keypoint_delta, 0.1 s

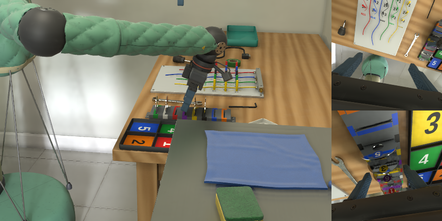R 67 553 1356, -34 94 4, -13 0 -99, 76. L 55 288 1655, 0 100 0, -6 0 -100, 110. Camera 606, 0 39 92, 100 -1 0

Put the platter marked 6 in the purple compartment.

R499509500501501500501500500 L500500500
